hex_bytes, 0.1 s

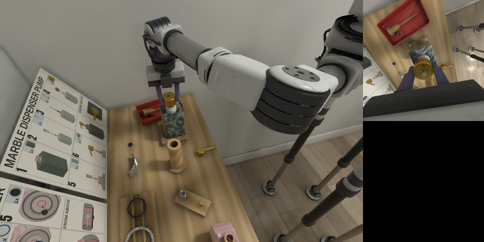R -68 457 527, 1 100 0, 99 -1 12, 44. Base. Camera 644, -4 74 68, 100 6 0

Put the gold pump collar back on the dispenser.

8007FF867800800800B0B800800800
